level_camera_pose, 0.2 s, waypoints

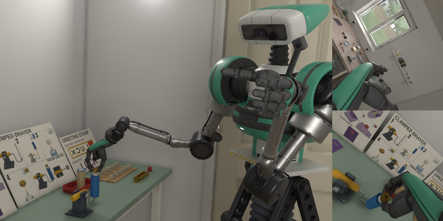R -264 510 1653, -1 100 -2, -96 0 27, 17, tips 14 31 124, 24 63 126, 7 62 125, -10 42 56, -22 42 51. L 139 49 738, -91 -15 -38, -36 -14 92, 96, tips 15 12 123, 21 -106 124, 4 -106 125, -13 -107 122, -28 -104 102. Base. Camera 658, 1 15 99, 100 -5 0
R434627663499600498404500527017t500500500i500500500m500500500r500500500l500500500 L535512434409485462464486592096t500500500i500500500m500500500r500500500l500500500 B500500500

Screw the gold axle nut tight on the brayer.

R434627663499600498426501567003t503516495i498491497m500495498l501499502 L535512435409485462464486592096
